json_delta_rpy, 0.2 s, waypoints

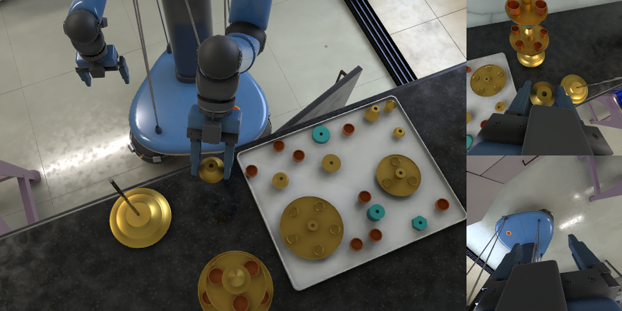R 240 -219 0, 0 0 -100, 0 -100 0, 94. L 610 55 239, 63 -13 -77, -20 -98 0, 52. Base. Camera 910 74 1062, -37 3 -93, 8 100 0

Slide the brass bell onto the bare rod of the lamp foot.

{"right": {"position": {"x": -0.3, "y": 0.0, "z": 0.0}}, "left": {"position": {"x": 7.3, "y": -44.0, "z": 32.5}, "rotation": {"roll": -0.2, "pitch": -0.2, "yaw": -0.2}, "grip": 0.46}, "base": {"forward": 0.0, "left": 0.1, "turn_left": 0.0}}
